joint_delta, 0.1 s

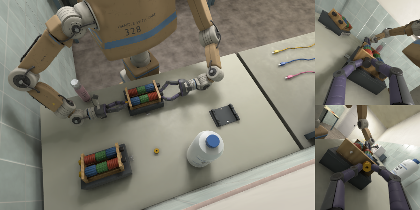R joints 9 70 -64 95 9 59 88, 272 -245 74, 26 97 0, 73 -20 65, 18, tips 0 -19 146, 0 16 146. L joints 43 9 -55 48 -69 43 128, 324 -53 74, -26 -96 0, -73 20 65, 17, tips 0 15 145, 0 -18 146. Torso joints 538. Base. Camera 704 -331 882, -37 24 -90, 55 84 0

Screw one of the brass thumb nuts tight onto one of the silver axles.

R468496555503456499730485t500515494i500479491 L509520442537571538310485t500486494i500522491 B500500500
